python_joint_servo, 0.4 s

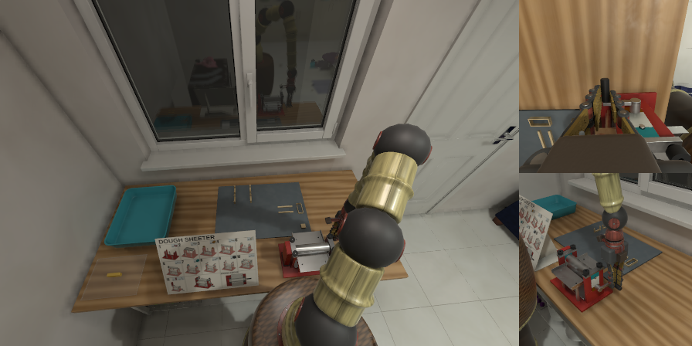R joints 58 41 20 109 10 10 44, 294 -406 98, 3 1 -100, -92 38 -2, 16. Torso joints 383. Base. Camera 46 148 1094, 60 -31 -74, -46 -89 0
arm.servo_j([1.014, 0.711, 0.353, 1.895, 0.174, 0.174, 0.777])
arm.gripper.move(0.016)
torso.move(0.383)
base.move(0.000, 0.000, 0.000)

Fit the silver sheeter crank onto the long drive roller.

arm.servo_j([0.933, 0.861, 0.264, 1.745, -0.216, 0.498, 1.222])
arm.gripper.move(0.000)
